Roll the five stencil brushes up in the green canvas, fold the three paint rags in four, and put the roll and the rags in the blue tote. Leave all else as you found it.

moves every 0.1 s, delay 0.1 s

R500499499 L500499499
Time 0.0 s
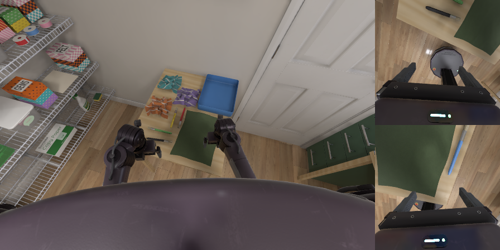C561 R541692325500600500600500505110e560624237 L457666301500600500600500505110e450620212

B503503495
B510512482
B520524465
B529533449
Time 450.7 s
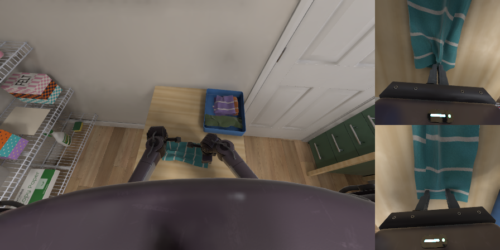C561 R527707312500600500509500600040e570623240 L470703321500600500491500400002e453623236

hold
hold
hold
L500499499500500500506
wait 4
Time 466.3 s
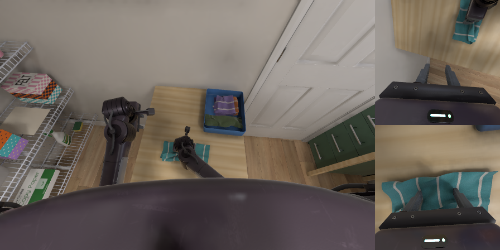C561 R500706324502597522599500489077e551623246 L451647336504594534500534406040e447624231

R501503498500500500497
hold
R501503498500500500497
hold
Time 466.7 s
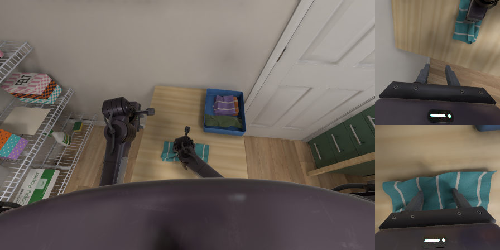C561 R499706323502597523599500489072e551623246 L450647336504594534500534406040e447624231

R502503498500500500497
hold
R501503498500500500497
hold
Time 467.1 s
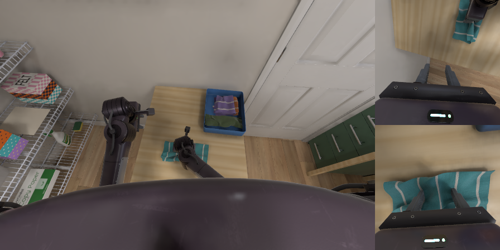C561 R500706324502597523599500489067e552623246 L451647336504594534500534406040e447624231

R501503498499499500497
hold
R502503498500500500497
hold
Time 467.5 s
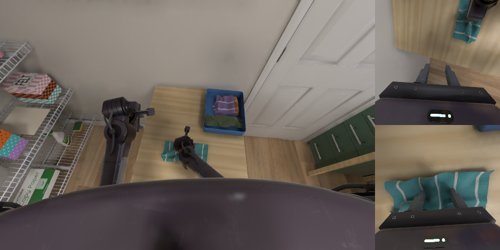C561 R499706324502597522599500490062e552623246 L450647336504594534500534406040e447624231

R502503497500500500497
hold
R501503498500500500497
hold
